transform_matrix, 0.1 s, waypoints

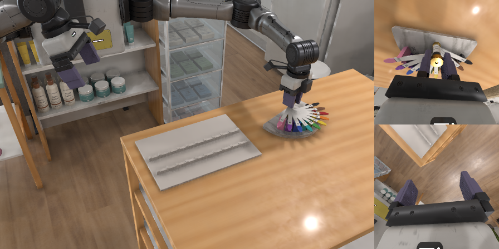R 526 -26 336, 13 31 -94, 88 -47 -3, 94. L 507 603 78, 0 0 -100, -35 94 0, 25. Base. Camera 1290 -50 768, -72 27 -64, 35 94 0
right matrix: 0.452 0.882 0.133 0.526 0.826 -0.471 0.309 -0.026 0.335 -0.030 -0.942 0.336; gripper: 0.094
left matrix: -0.935 -0.354 0.003 0.507 -0.354 0.935 0.001 0.603 -0.003 0.000 -1.000 0.078; gripper: 0.025
base: 0.000 0.000 0.000

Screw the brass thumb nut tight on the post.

right matrix: 0.453 0.882 0.133 0.526 0.827 -0.471 0.309 -0.026 0.335 -0.030 -0.942 0.335
left matrix: -0.937 -0.350 0.002 0.507 -0.350 0.937 0.001 0.603 -0.003 0.000 -1.000 0.078; gripper: 0.032
base: 0.000 -0.001 0.000
